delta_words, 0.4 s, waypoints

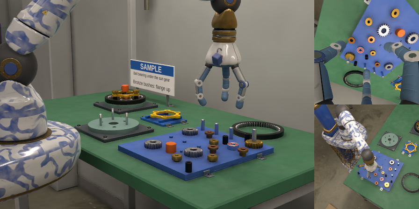R 166 238 1117, -1 100 0, -67 -1 74, 86, tips 0 -56 147, 42 24 147, -42 24 147. Base. Camera 1223, 0 22 98, 100 0 0

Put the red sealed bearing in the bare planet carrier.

R right 37 down 81 away 38 ccw 1 close 31t500515500i487492500m513492500 B500500500
